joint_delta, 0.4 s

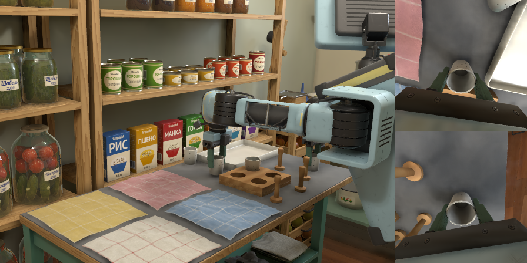R joints 97 59 -80 127 77 -90 66, 398 -247 39, 0 1 -100, 2 -100 -1, 54. L joints 118 11 -101 62 -85 79 -129, 616 73 50, 0 0 -100, 1 -100 0, 54. Torso joints 389. Base. Camera -385 1317 575, 64 -73 -25, -74 -67 3

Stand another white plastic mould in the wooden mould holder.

R500500500500500500500498 L558541500603530525555497 B500500500
